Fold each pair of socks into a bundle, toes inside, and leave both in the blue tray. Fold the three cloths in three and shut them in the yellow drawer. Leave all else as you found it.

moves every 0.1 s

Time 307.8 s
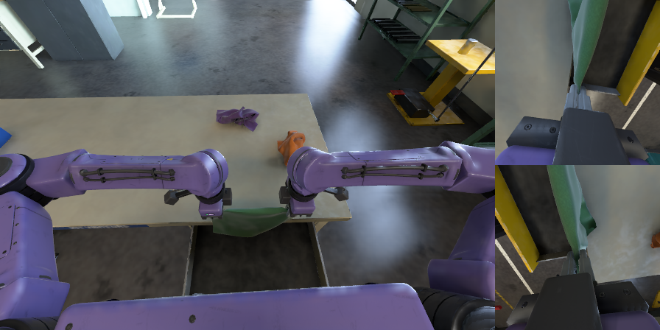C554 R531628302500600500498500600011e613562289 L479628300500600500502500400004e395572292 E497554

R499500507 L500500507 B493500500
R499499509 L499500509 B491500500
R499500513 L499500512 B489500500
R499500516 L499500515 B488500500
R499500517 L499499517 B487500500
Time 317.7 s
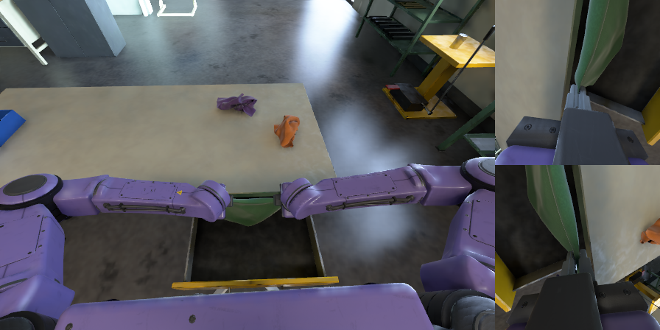C554 R530646319499591541498459591011e611572291 L477646318499591541502541409003e395583290 E497554

R499455512489500500500e501476499 L500455512489500500500e499473505
R499455513489500499500e499478500 L500456513489500499500e502474504
R499458515490500499500 L500457516490500499500e502472505
R499460519491500500500 L500460518491500499500e504475505
R499462524492500500500 L500462524492500500500e506480506
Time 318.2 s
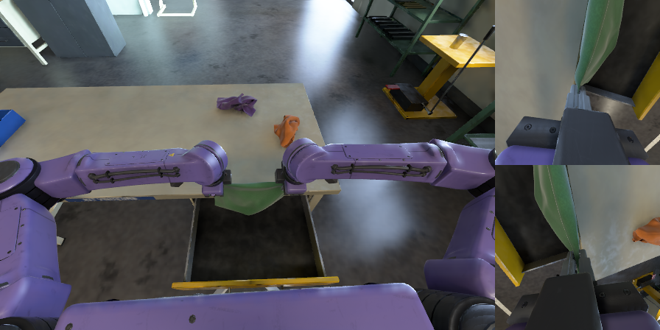C554 R530628325500597526497474596011e611564292 L477627323500596526503526404003e395573292 E497554

R499463529493500500500e495487505 L499464529493500500500e509482507
R499468534494500500500e489487508 L499467535494500500500e511486509
R499473538495500500500e492492507 L499473538495500500500e513489508
R498481542e485492511 L499481541e514494509
R498489543e484496512 L499489543e514499510
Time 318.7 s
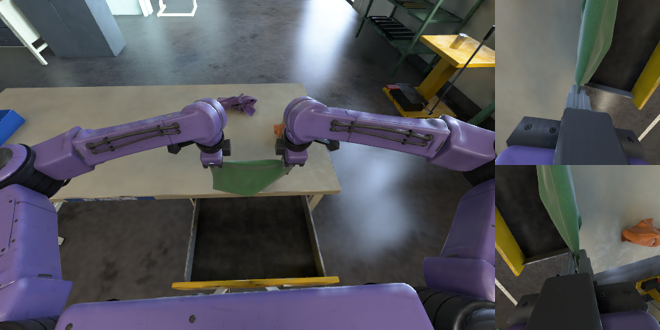C554 R530616336500598519497481598011e607559295 L477616335499598519502519402003e400568295 E497554

R498495545501500500500e483499513 L499495545e515503510
R499499546e483502513 L498498546501500500500e516505510
R499500548503500500500e483506513 L498500547502500500500e517506510
R499500549503500500500 L498501548503500500500e519505510
R499502548504500500500e485506510 L498503548504499500500e520507509
